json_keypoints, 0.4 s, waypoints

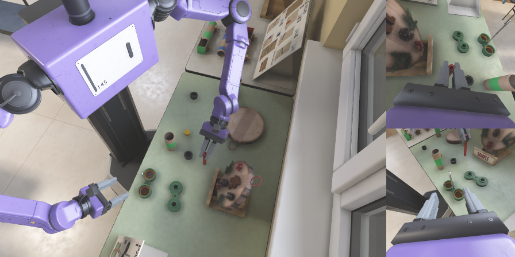R 296 -228 143, 6 82 -57, 100 -7 0, 62. L 421 80 102, 18 -74 -64, -97 -24 0, 14. Base. Camera 681 -236 1041, -35 34 -87, 73 68 -2
{"right": {"points": [288.7, -325.8, 211.8, 254.9, -224.6, 143.3, 336.4, -230.4, 143.3]}, "left": {"points": [398.7, 168.7, 179.4, 404.2, 75.4, 102.2, 437.2, 83.6, 102.2]}, "base": [0.0, 0.0, 0.000]}

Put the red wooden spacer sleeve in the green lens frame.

{"right": {"points": [288.5, -326.0, 212.0, 254.7, -224.9, 143.5, 336.2, -230.7, 143.5]}, "left": {"points": [340.3, 53.7, 263.1, 344.7, -38.9, 185.5, 373.8, -32.8, 185.5]}, "base": [0.2, 0.0, 0.000]}
